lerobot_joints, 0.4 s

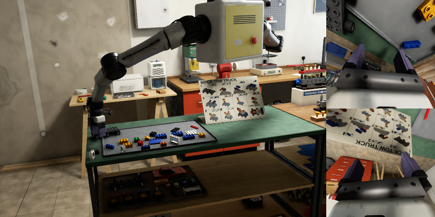R joints 29 68 -28 136 78 -105 55, 345 -335 1205, 0 0 -100, 0 100 0, 94. L joints 54 55 -96 60 88 -49 -78, 482 534 895, 0 2 -100, -100 -9 0, 75. Torso joints 565. Camera -1018 1146 1436, 79 -56 -26, -59 -81 -6
{"right_j1.pos": 28.6, "right_j2.pos": 68.1, "right_j3.pos": -28.5, "right_j4.pos": 135.9, "right_j5.pos": 77.7, "right_j6.pos": -104.8, "right_j7.pos": 54.7, "right_grip.pos": 100, "left_j1.pos": 54.3, "left_j2.pos": 55.2, "left_j3.pos": -95.8, "left_j4.pos": 59.6, "left_j5.pos": 88.2, "left_j6.pos": -49.5, "left_j7.pos": -78.3, "left_grip.pos": 80, "t1.pos": 564.6}

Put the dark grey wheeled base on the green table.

{"right_j1.pos": 28.7, "right_j2.pos": 68.0, "right_j3.pos": -28.6, "right_j4.pos": 135.9, "right_j5.pos": 77.7, "right_j6.pos": -105.0, "right_j7.pos": 54.8, "right_grip.pos": 100, "left_j1.pos": 54.3, "left_j2.pos": 55.3, "left_j3.pos": -95.8, "left_j4.pos": 59.7, "left_j5.pos": 88.1, "left_j6.pos": -49.3, "left_j7.pos": -78.2, "left_grip.pos": 80, "t1.pos": 564.6}
